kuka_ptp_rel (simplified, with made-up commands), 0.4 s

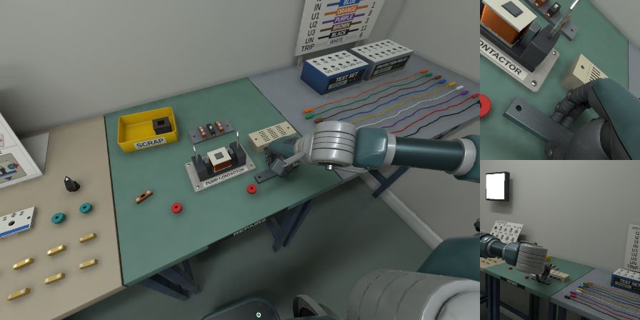R joints 106 86 -120 138 -131 56 -123, 410 -234 14, 0 0 -100, 99 15 0, 21, tips 16 31 123, 23 67 124, 6 66 124, -10 41 58, -21 41 53. Torso joints 648. Base. Camera 123 -29 483, 59 -19 -78, -32 -95 0

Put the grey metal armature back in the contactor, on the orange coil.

PTP_REL {A1 0.53, A2 0.17, A3 0.51, A4 0.17, A5 1.06, A6 0.54, A7 -0.56}
GRIP(5.9)
SET_ring({ring_x -0.9, ring_y 1.3, ring_z -1.5})
SET_little({little_x -0.4, little_y 1.0, little_z -1.7})
